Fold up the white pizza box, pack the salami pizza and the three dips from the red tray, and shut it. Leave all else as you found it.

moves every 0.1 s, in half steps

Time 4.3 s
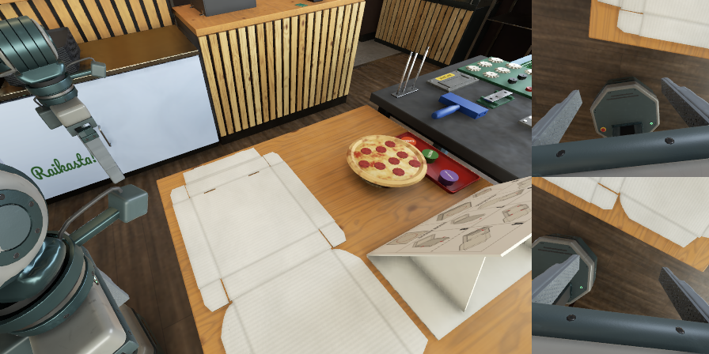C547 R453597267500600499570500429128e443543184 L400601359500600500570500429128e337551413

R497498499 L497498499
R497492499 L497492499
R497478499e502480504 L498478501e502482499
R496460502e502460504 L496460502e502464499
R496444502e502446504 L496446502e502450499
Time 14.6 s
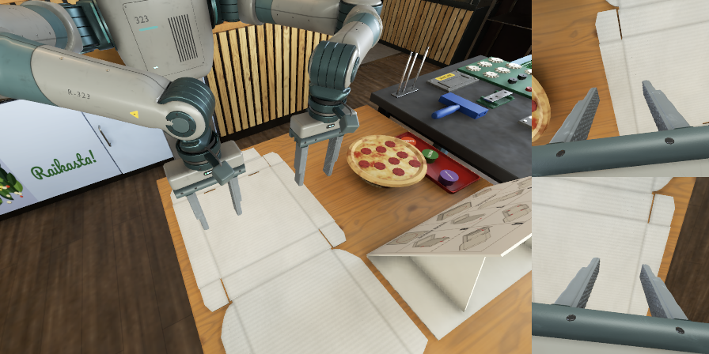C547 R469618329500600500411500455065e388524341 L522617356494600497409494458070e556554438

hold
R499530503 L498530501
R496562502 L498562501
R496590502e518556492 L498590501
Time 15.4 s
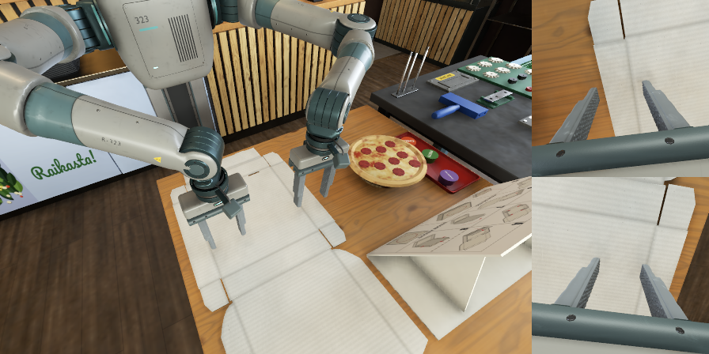C547 R469640329500600500411500455065e391536339 L522639356494600498409494458070e555565438

R498554501 L496546502
R499536503 L498526501
R499528503 L496518502
R499522503 L490512498
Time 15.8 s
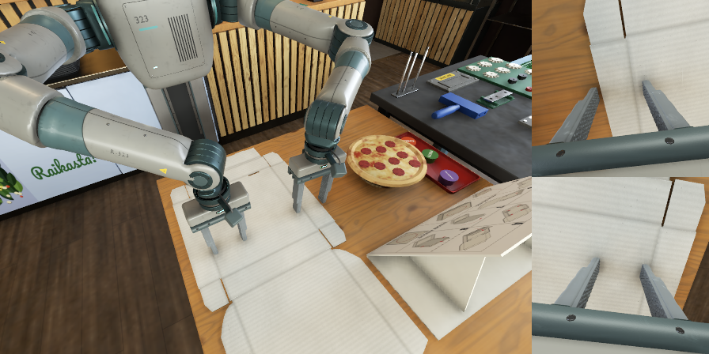C547 R468645329500600500411500455065e392541339 L522644356494600497409494458070e554568438

L483508492
L477504488
L472504486498500501500
L478502490485500496500
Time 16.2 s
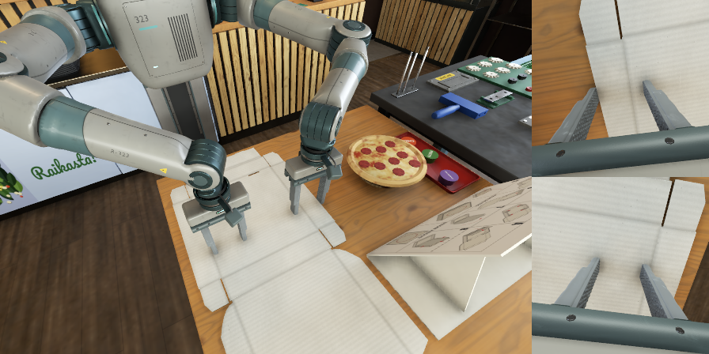C547 R468645329500600500411500455065e392541339 L520645355497600498410496457072e553569436

R499522503 L479500492472500490500
L482498493460500489500
L482496493456500488500
L482492493457496497500
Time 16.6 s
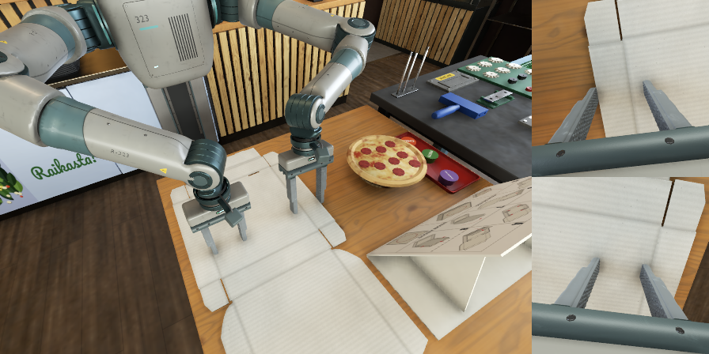C547 R468645329500600500411500455065e392541339 L520644355505598480410496457072e557569442

L482488493462494508500
L482484493471494519500
L482482494479498527500
L482476494485500526500
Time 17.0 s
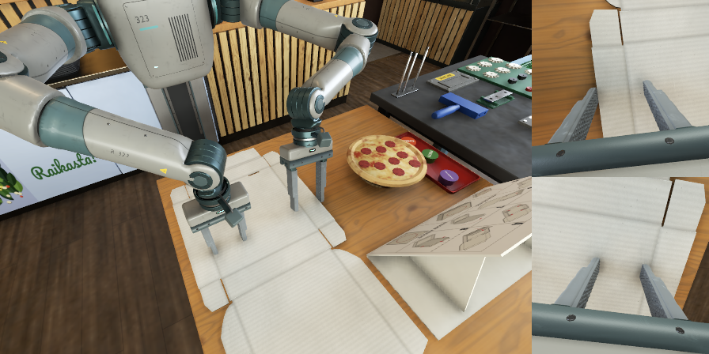C547 R468645329500600500411500455065e392541339 L521642355501593463412483455072e562572451

L482472494488502523500
L482468493
L479466492
L476464489501502508500
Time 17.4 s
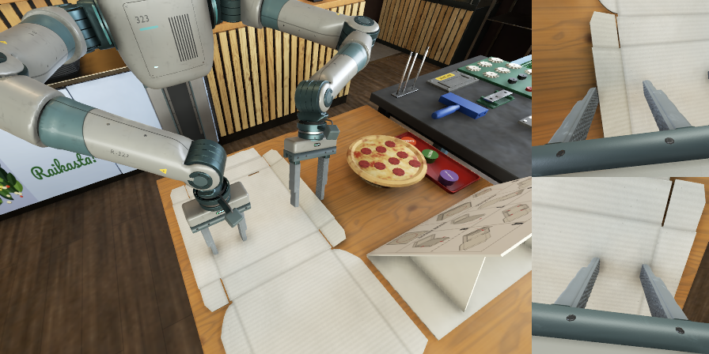C547 R468645329500600500411500455065e392541339 L520638355495591460413476456071e564571455

L471462488506504508493
L465464484511506511500
L459468481514506513488
L454478478521508513500
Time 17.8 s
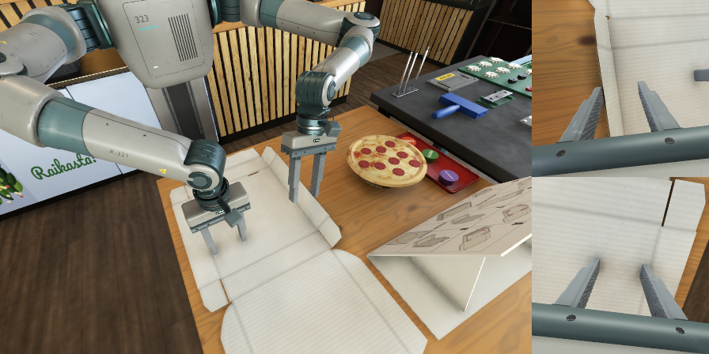C547 R468645329500600500411500455065e392541339 L516633353491594467413476456056e563568451

L450492476528508514489
L452504475531510511500
L455516476533508510494
L456528478525508509500
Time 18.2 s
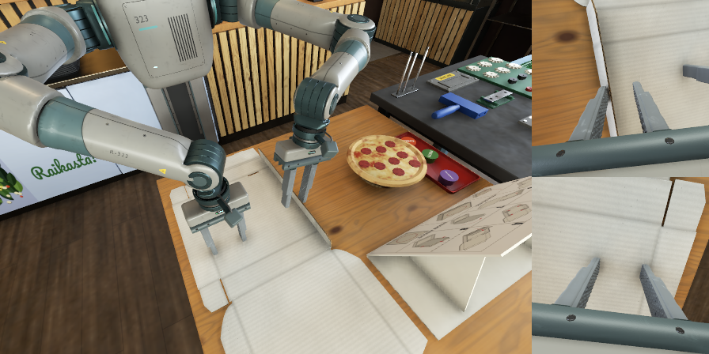C547 R468645329500600500411500455065e392541339 L510633350485597483413479456040e556566439

L459538481517504508500
L467550484
L476554489
L487548495
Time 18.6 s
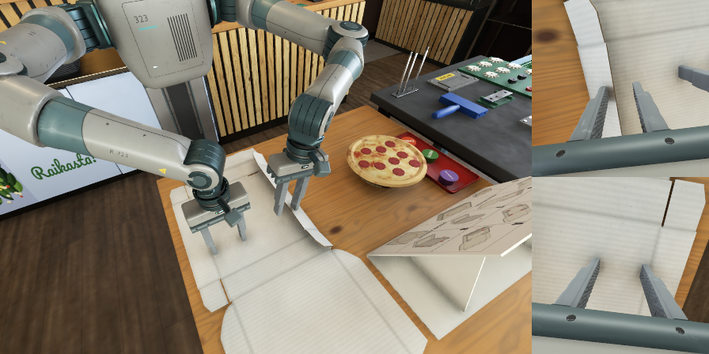C547 R468645329500600499411500455065e392541339 L505637347482598491413480456040e550568432

L490548498501502502500
hold
hold
hold
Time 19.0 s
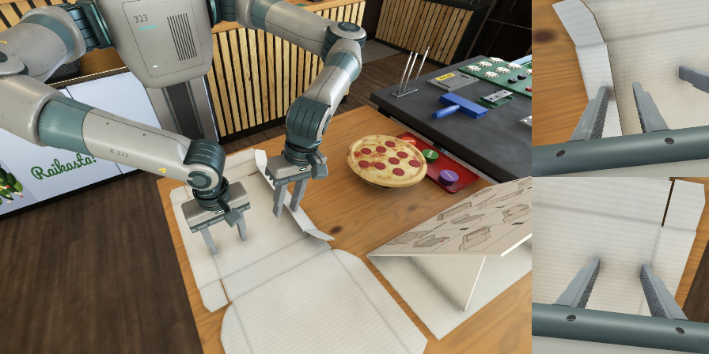C547 R468645329500600499411500455065e392542339 L505638347483598491412481456039e549568430

hold
hold
hold
hold
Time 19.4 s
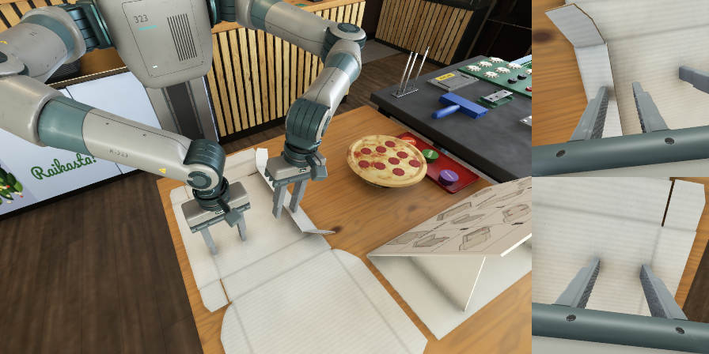C547 R468645329500600499411500455065e392542339 L504639347482598491412480456039e549569430

L498534501
hold
hold
hold
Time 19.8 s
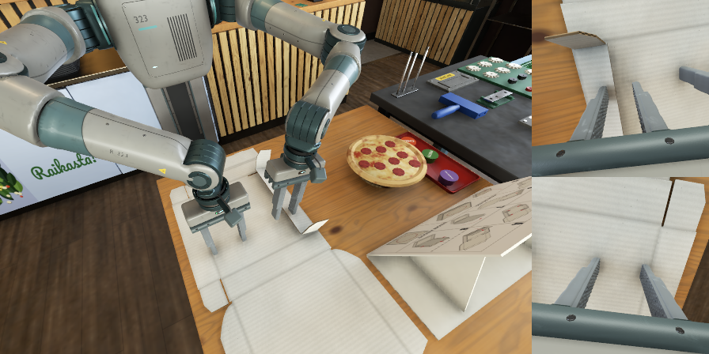C547 R468645329500600500411500455065e392542339 L504640347482598491412480456039e548570430

hold
hold
hold
L503512503
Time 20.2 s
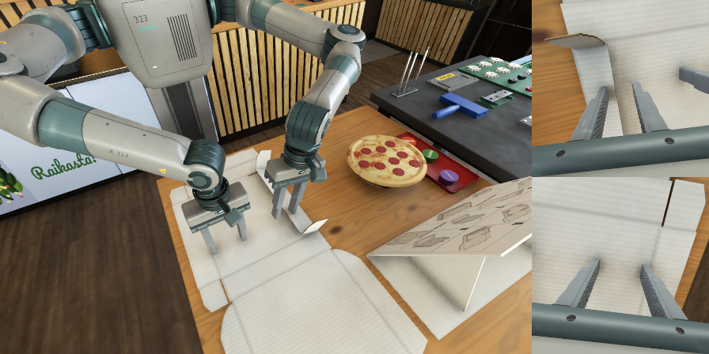C547 R468645329500600500411500455065e392542339 L504640347482598491412480456039e549570431

L506498504500500500500
L517482508502500495500
L528470514504500489500
L539466520509500485500
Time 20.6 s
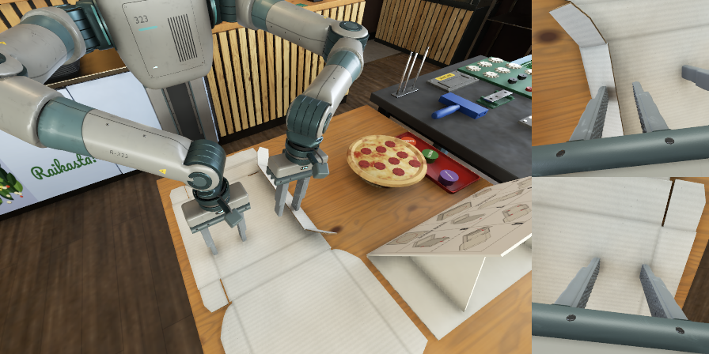C547 R468645329500600500411500455065e392541339 L507637348485599492412483456040e549568431

L545468520510500483500
L557454502511500480497
L568440482511500480500
L586446463505500487493
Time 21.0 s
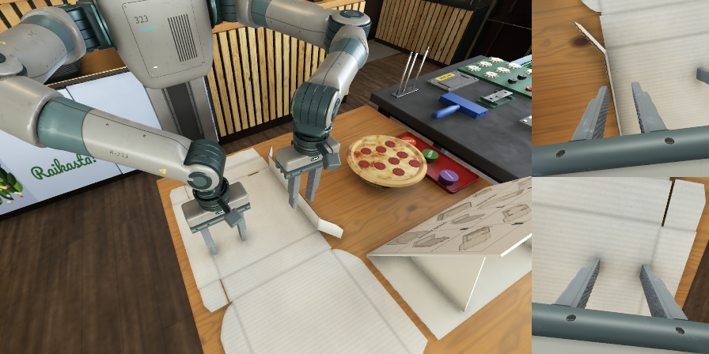C547 R468645329500600500411500455065e392541339 L516629348496600499411496455029e549561429

L599470456501500497484
L608494454498500505500
L613504454495500509491
L615508453493500509500
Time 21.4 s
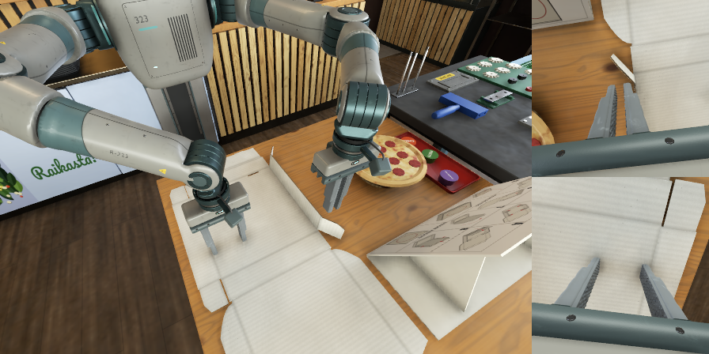C547 R468645329500600500411500455065e392541339 L534627340493600498411492456012e547558426

L607516456491500510500
L573554467490500513500
L532588478489498515508
L487586471488498518500
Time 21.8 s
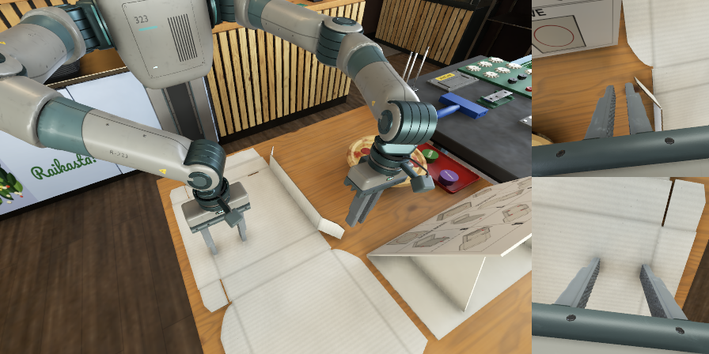C547 R468645329500600500411500455065e392541339 L545637334484598493412483456020e543563423

L457556455488500518515
L439524448490500513500
L432510453495500504520
L439496474503500492500
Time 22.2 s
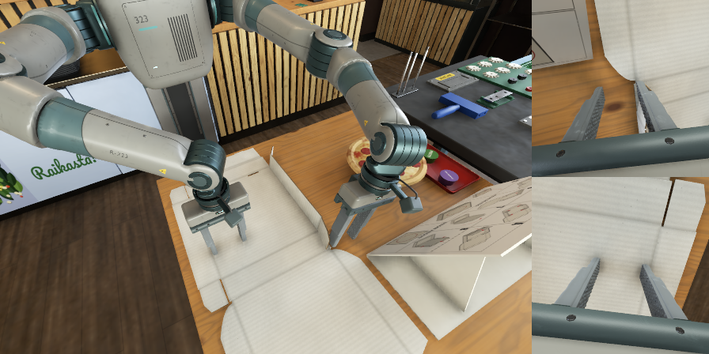C547 R468645329500600500411500455065e392541339 L536641327477597489413475457051e536568418

L450488495509500481508
L456478510514500472500
L458476520515500470500
L457478531512500473500
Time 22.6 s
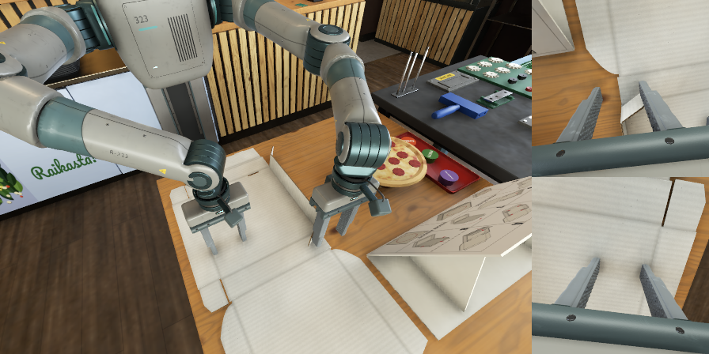C547 R468645329500600500411500455065e392541339 L528638328493600497411492455059e534564415

L457482542510500478494
L470490552
L483496557505500496496
L489498557
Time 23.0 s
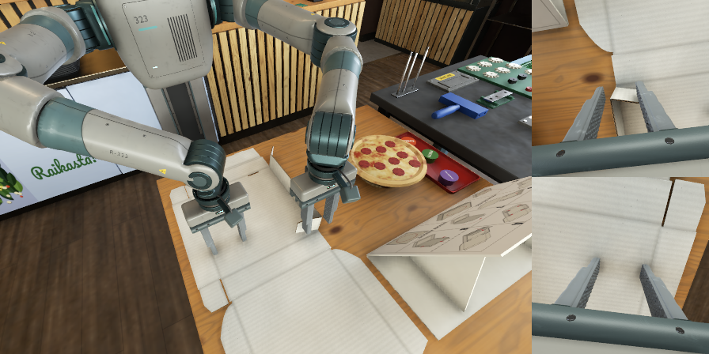C547 R468645329500600500411500455065e392541339 L523636336501600500411500455049e538562419

L487500556503500501479
L484500544
L484500529501500502480e514498512
L486500519e506498504
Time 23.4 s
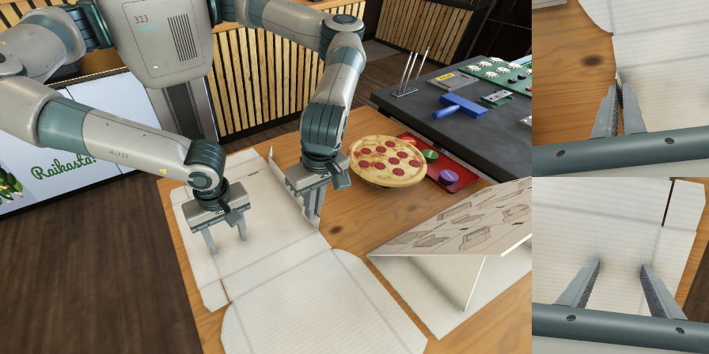C547 R468645329500600500411500455065e392541339 L521636342500600500411500455008e544561424

L486500513501500502518e503494503
R499522503500502500500 L483500507e495502493
L481500497500500500524e487504486
L487500484e480502478
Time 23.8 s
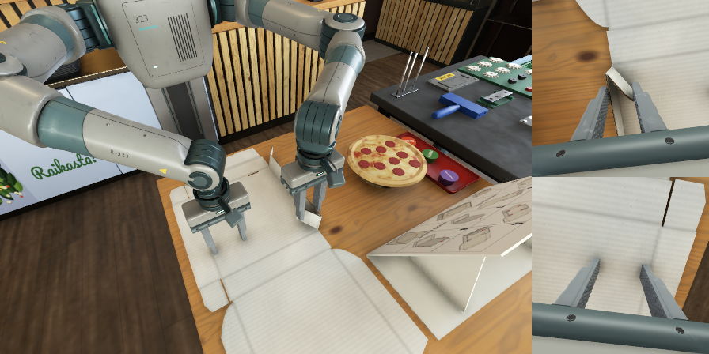C547 R468645329500600500411500455065e392541339 L519636343500600500411500455037e544561424

Re507512501 L491500473
L499498468
L506492467
L508478477
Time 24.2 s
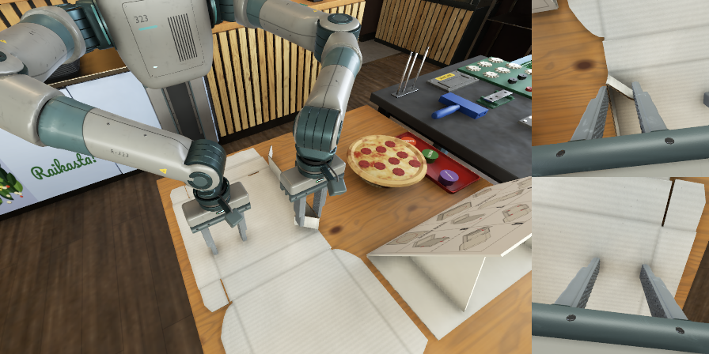C547 R468645329500600500411500455065e392541339 L519636339500600500411500455037e540560421

L505462487
L505448496
L504444509500502500497
L497460545499500503500
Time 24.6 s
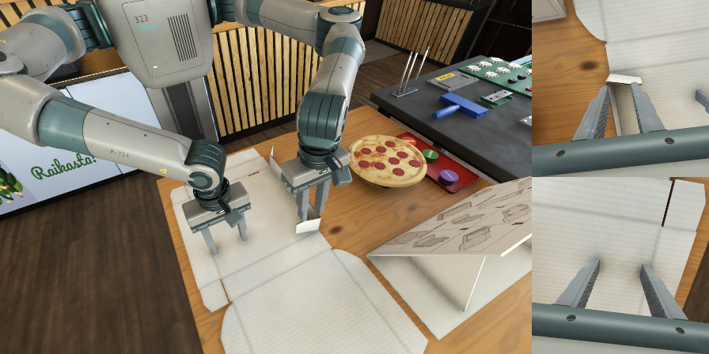C547 R469645329500600500411500455065e392541339 L519629338500600500411500455034e540556420

L489482585500500504496
L482498616498500505500
L480502631498500505496
L479504633499500507500
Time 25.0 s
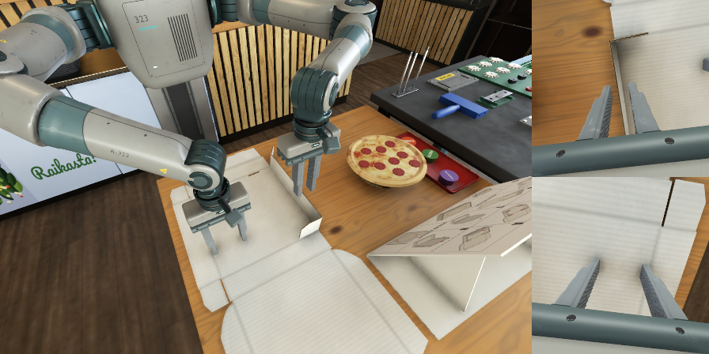C547 R469645329500600500411500455065e392541339 L517626356498600498411497455026e552556433

L477506634501500506496
L477506634501500506500
L477506634501500506497
L476506632501500506500
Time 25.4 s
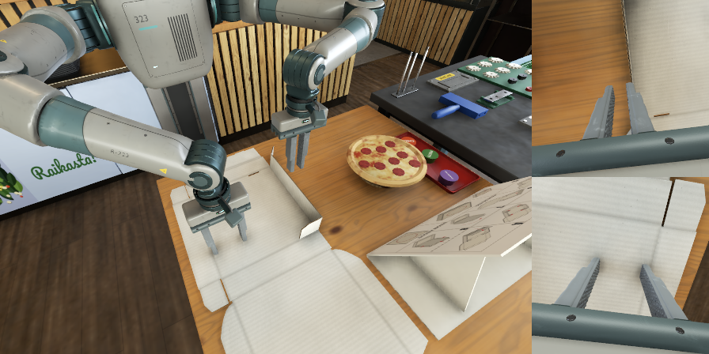C547 R469645329500600500411500455065e392541339 L513627378495600496411494455019e563557449

L476506632501500508496
L476506632499500509500
L477504634499500507496
L477504634499500507500
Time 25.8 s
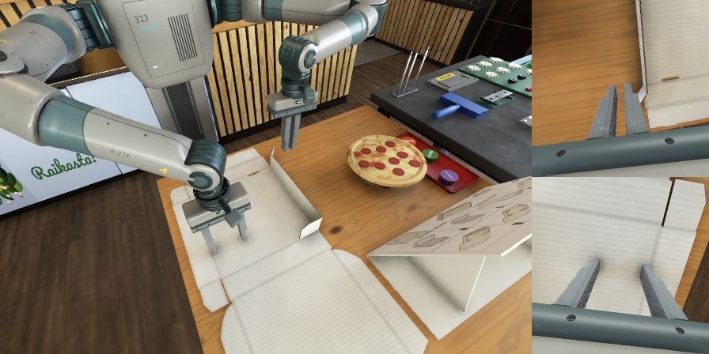C547 R469645329500600500411500455065e392541339 L509628400492599494411490455011e570559465

L477504625
L482504590
hold
hold
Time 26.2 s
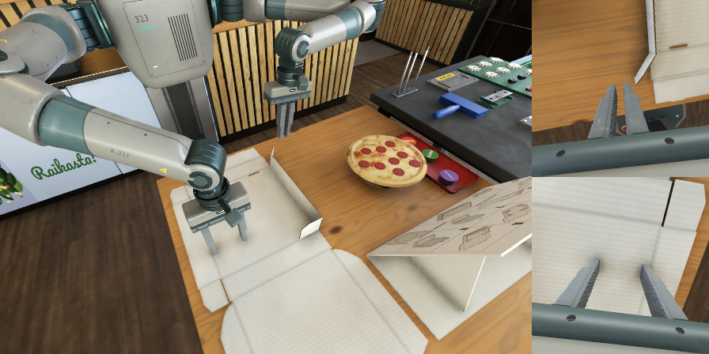C547 R469645329500600500411500455065e392541339 L507628414490599494411488455011e573560478

hold
L498500501501500502500
hold
hold
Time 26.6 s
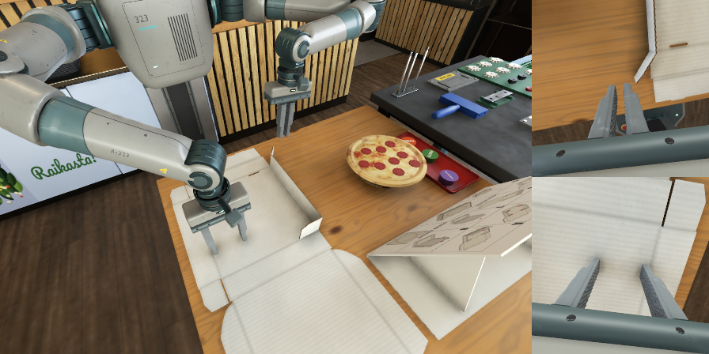C547 R469645329500600500411500455065e392541339 L507628415489599494411488455011e573560478

hold
hold
hold
L501502497
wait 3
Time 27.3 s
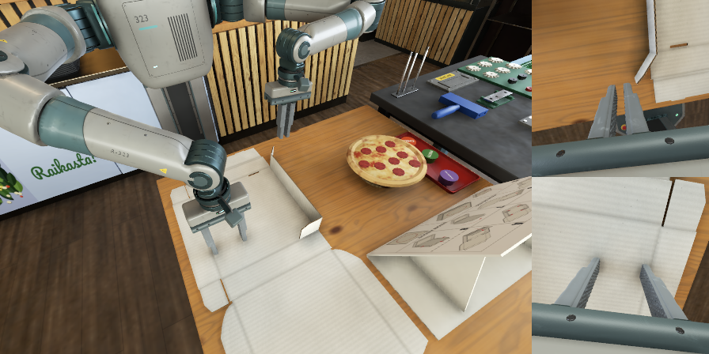C547 R469645329500600500411500455065e392541339 L507629414489599494411488455011e573560478

L495546498498500505500e499522509
L487584495495500513508e498544520
L462586492491500519500
L436554488489500520519
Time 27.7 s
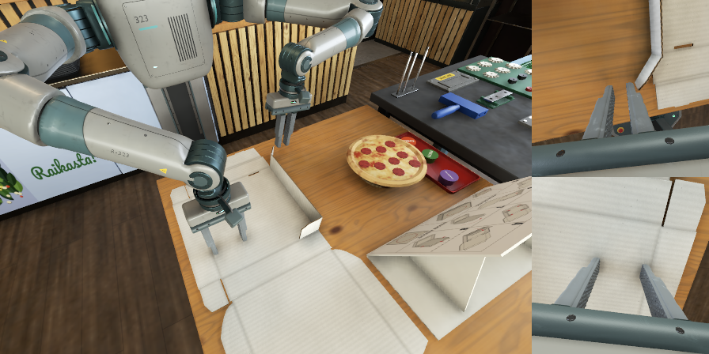C547 R469645329500600500411500455065e392541339 L505639414483598492412482456019e573566481

L423524483491500515500
L422506475496500506520
L443496468503500492500
L462486462509500481508
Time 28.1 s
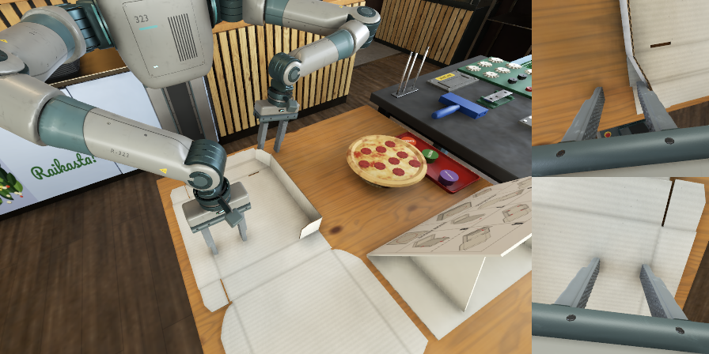C547 R469645329500600500411500455065e392541339 L493641410479597490413476456052e571571473

L479478457514500472500
L488474453515500470500
L497476447512502473500
L508480442510500478494e460470413
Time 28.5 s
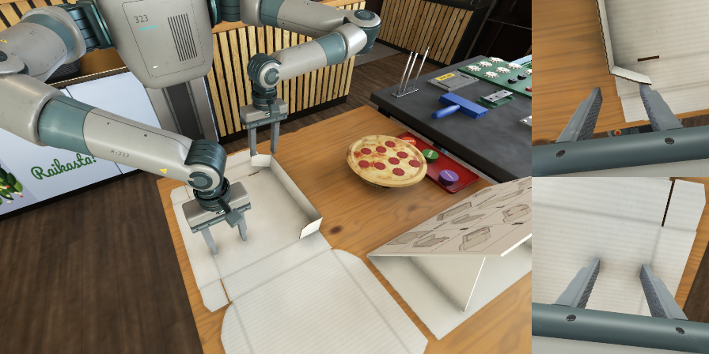C547 R469645329500600500411500455065e392541339 L490638404492600497411492455060e564567452

L523488447e476472449
L532494454504500494496e495482483
L536498456
L534500457500500500479
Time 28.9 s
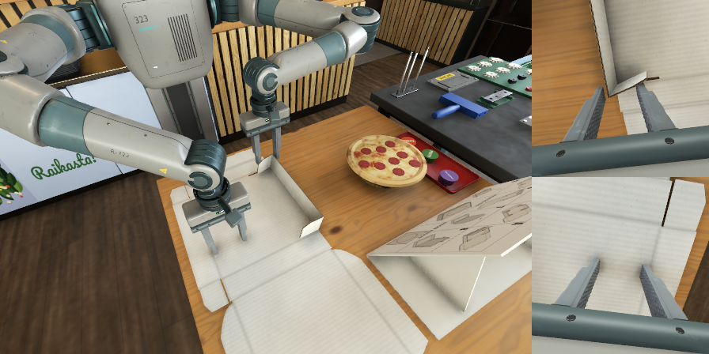C547 R469645329500600500411500455065e392541339 L495637394500600501411500455050e561564446

L523498462
L513500470497500499480
L506500478
L501500482500500500518
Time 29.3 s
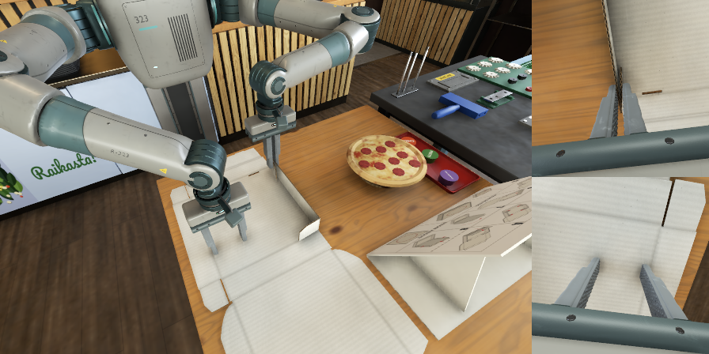C547 R469645329500600500411500455065e392541339 L498637389500600501411500455008e560563445

L493500483
L486500487498500501527
L478500499
L475498508
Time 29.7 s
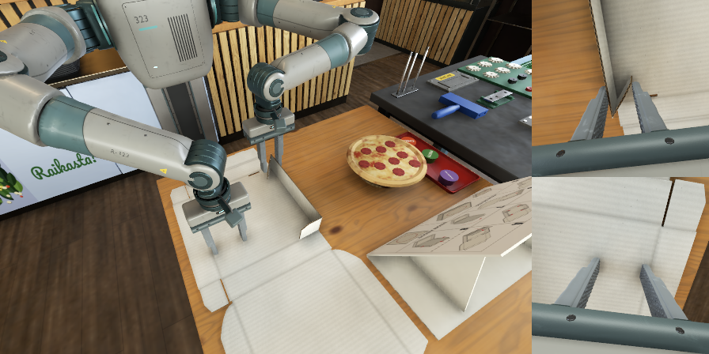C547 R469645329500600500410500455065e392541339 L496637387500600500411500455038e559563443

L475496517
L477492523
L484478520
R497516503 L490462513
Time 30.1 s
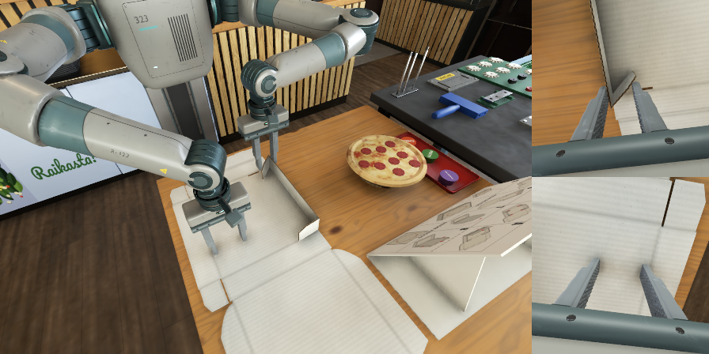C547 R468645329500600500411500455065e392541339 L493635390500600500410500455038e559563443

R491490499 L499448507
R480460493501500497503 L507444497502500499517
R455438482502498495500 L519458464
R436426473503496492504e416460488 L529474425501500497533
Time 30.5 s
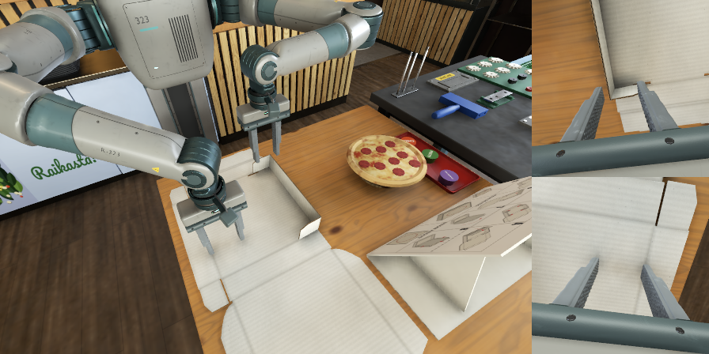C547 R467642328500600500411500455068e388538338 L493628390500600500410500455053e559558443

R420434467503496492500e406468488 L537488397502500495500
R422444464504496494500e410472493 L540494381502500495518
R443462472503496497500 L543498377
R468478486 L545498376500500496517
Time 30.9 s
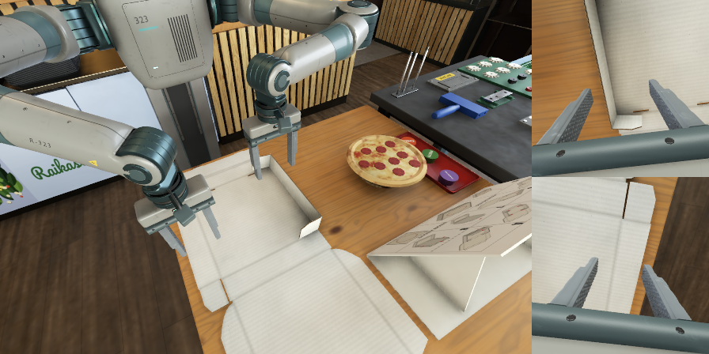C547 R454631321505600502412505453071e372532337 L500626371502600502411503455090e554557434

R488492498502498499500 L547502380
L543510386499500494503
L530546413
L516580445
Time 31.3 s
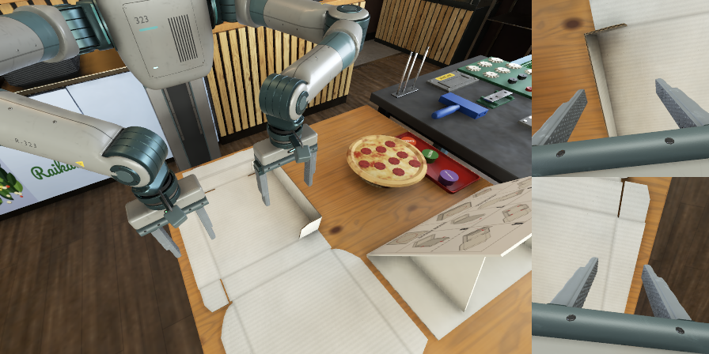C547 R452630321505600503412506452071e370532337 L507628351503600504411505455110e545557424

L504590474
L497576488
L494554496
L496540500
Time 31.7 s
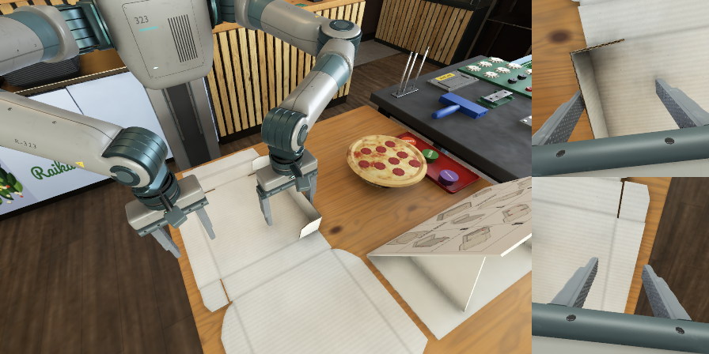C547 R452630321505600503412506452071e370532337 L508640348504600503411505455110e541564422

L496534502
L498530501
L499524503
hold
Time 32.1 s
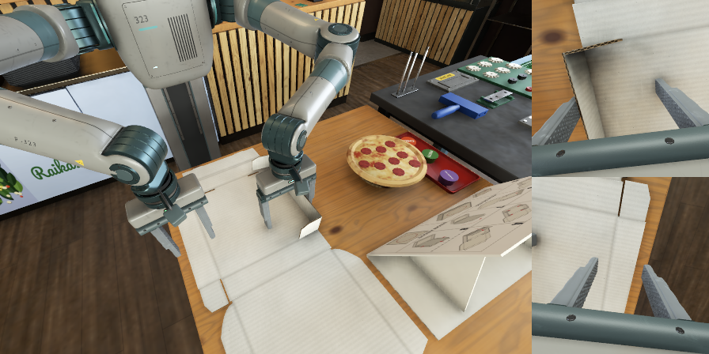C547 R452630321505600503412506452071e371532337 L507644348503600502411504455109e541566422

hold
hold
hold
hold
